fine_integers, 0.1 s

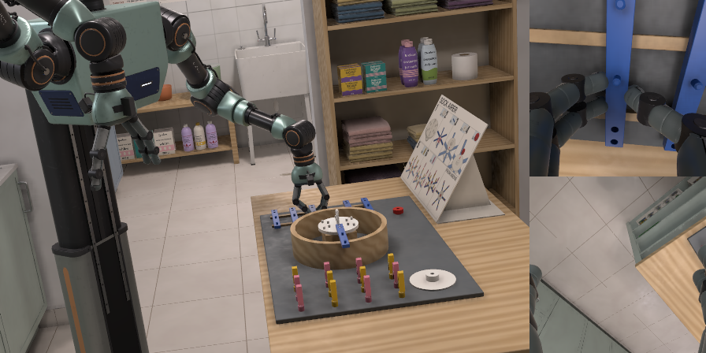R 429 -359 432, 0 0 -100, 0 100 0, 126, tips 0 -75 146, 12 74 147, -12 74 147. L 328 461 31, 6 4 -100, -81 -58 -7, 12, tips 0 14 144, 12 -15 146, -12 -15 146. Base. Camera 1360 -1276 789, -54 79 -30, 84 53 -12
42921,-35863,43211,8,-31397,-31,12610,0,-7489,14559,1152,7363,14674,-1151,7363,14674,32774,46065,3126,-27359,14155,-475,1154,0,1366,14444,1151,-1506,14565,-1151,-1490,14576,0,0,0

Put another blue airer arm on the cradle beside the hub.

42935,-35843,43216,8,-31407,-31,12610,0,-7487,14560,1152,7360,14675,-1151,7360,14675,32796,46014,3638,-27362,14155,-479,0,0,-1234,12944,1151,694,13565,-1152,710,13576,-18,-4,-3
